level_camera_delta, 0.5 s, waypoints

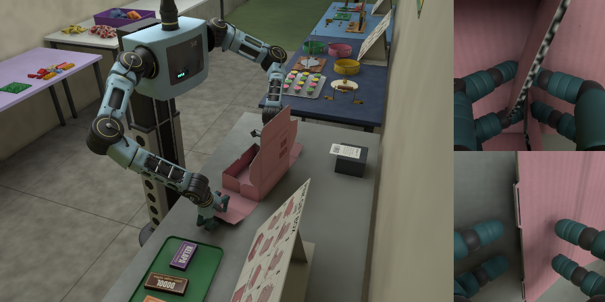R -60 910 919, 25 91 34, 52 -42 75, 39, tips 19 -27 112, 19 27 112, -19 28 112, -19 -27 111. L 153 903 1229, 0 100 -1, 57 0 82, 0, tips 19 -2 121, 19 -16 127, -19 -7 116, -19 7 117. Base. Camera 919, -2 57 82, 100 3 0

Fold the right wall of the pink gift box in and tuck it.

R540427549500498500500t500500500i500500500m500500500r500500500 L500507501501500500500t500490493i500513495m500506498r500493497 B500500500
